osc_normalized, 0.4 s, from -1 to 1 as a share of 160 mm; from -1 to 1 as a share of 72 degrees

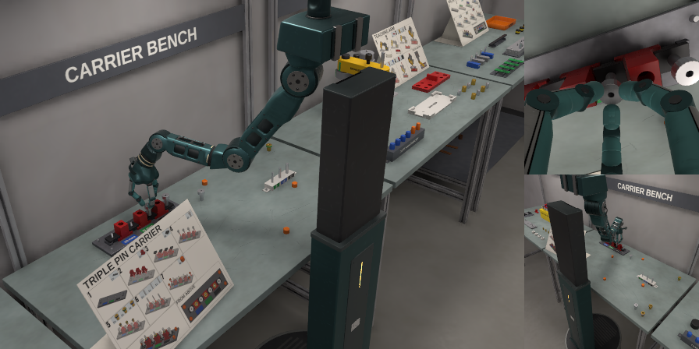R 526 267 84, -1 0 -100, -69 -72 1, 18, tips 0 -18 152, 15 9 152, -15 8 153. Base. Camera -882 1165 1174, 59 -62 -52, -73 -69 -1

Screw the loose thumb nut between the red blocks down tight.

[-0.004, -0.003, 0.022, 0.001, -0.002, 0.601, 0.54, 0.000, -0.013, 0.003, 0.007, 0.006, -0.003, -0.014, 0.004, -0.003, 0.000, 0.000, 0.000]
